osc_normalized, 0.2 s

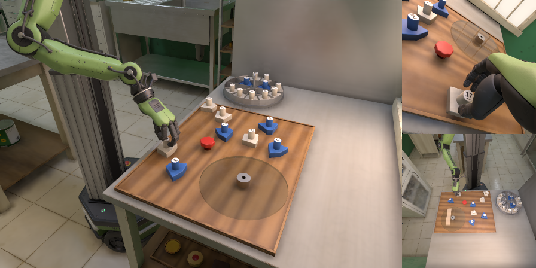R 332 -374 57, 0 1 -100, 85 -53 0, 34, tips 15 22 124, 24 72 125, 6 71 125, -10 40 66. Base. Camera 523 -1093 568, -9 83 -56, 99 11 -1

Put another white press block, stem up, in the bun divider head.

[-0.002, 0.001, -0.008, 0.000, 0.000, 0.000, 0.28, 0.000, 0.000, 0.000, 0.000, 0.000, 0.000, 0.000, 0.000, 0.000, 0.000, 0.000, 0.000, 0.000, 0.000, 0.000]
